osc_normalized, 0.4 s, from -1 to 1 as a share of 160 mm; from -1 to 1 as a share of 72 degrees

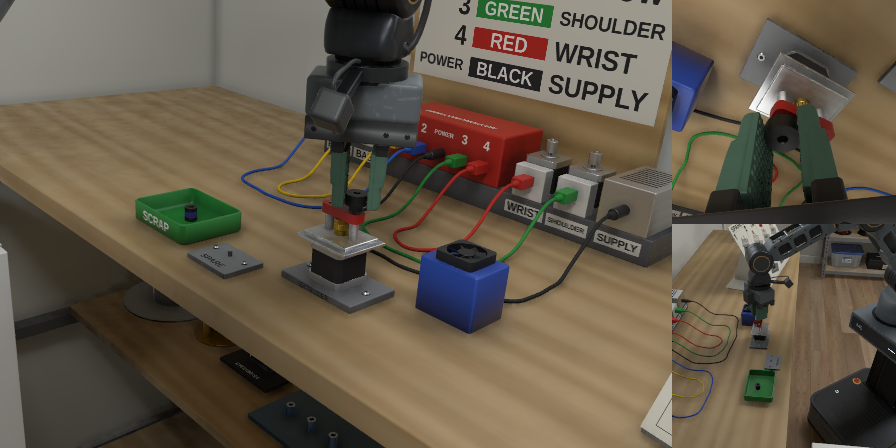R 572 -143 982, 2 0 -100, -8 100 0, 20. Camera -60 -227 1193, 92 15 -36, 18 -98 7

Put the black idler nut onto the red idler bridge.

[0.002, 0.003, 0.000, -0.004, 0.000, -0.035, 0.26]
